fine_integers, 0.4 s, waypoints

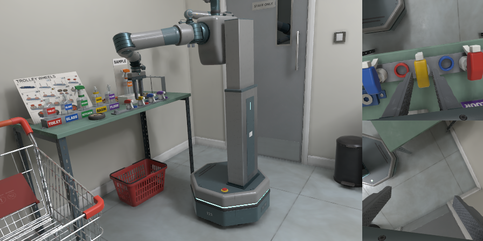R 512 -328 1217, 0 0 -100, 79 -61 0, 125. L 453 383 912, 0 0 -100, -2 100 0, 38. Base. Camera -933 1627 1222, 62 -74 -26, -78 -62 -8
51198,-32804,121688,-28170,-13890,-36,12543,45256,38286,91239,301,-31392,-26,3796,0,0,0

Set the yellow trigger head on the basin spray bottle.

51189,-32822,121689,-28167,-13888,-42,12543,45278,38310,90218,296,-31393,-9,0,4,4,-3
